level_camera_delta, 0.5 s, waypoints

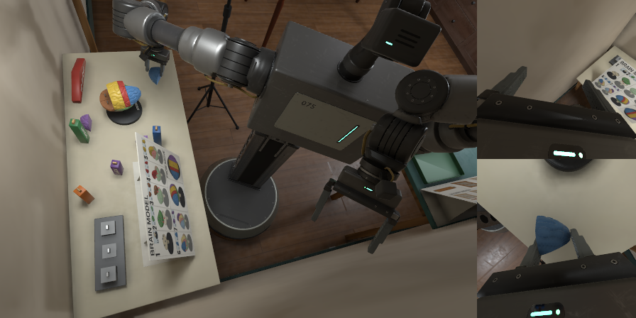R -158 1065 857, -7 99 -14, -97 -4 24, 54. L 332 524 88, -19 71 -68, -78 32 54, 110. Base. Camera 1955, 19 90 39, 98 -21 0

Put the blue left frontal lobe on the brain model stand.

R487477473493569496497 L500500500 B500500500
